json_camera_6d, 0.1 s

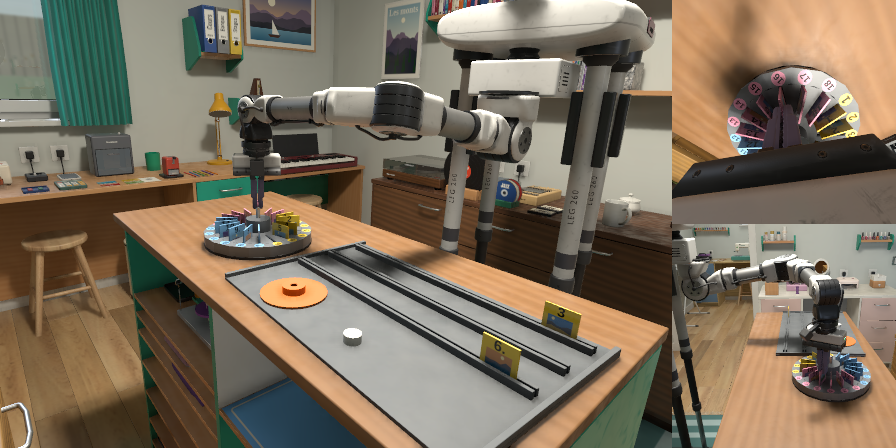R -193 -51 1057, -3 96 29, 98 -3 19, 2. Base. Camera 336, 2 -96 -29
{"arm": {"position": [-0.193, -0.051, 1.057], "rotation": [-0.187, -0.294, 0.937, 0.982, -0.026, 0.188], "gripper": 0.002}, "base": [0.000, 0.000, 0.000]}

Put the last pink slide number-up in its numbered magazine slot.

{"arm": {"position": [-0.193, -0.040, 1.060], "rotation": [-0.187, -0.294, 0.937, 0.982, -0.026, 0.188], "gripper": 0.000}, "base": [0.000, 0.000, 0.000]}
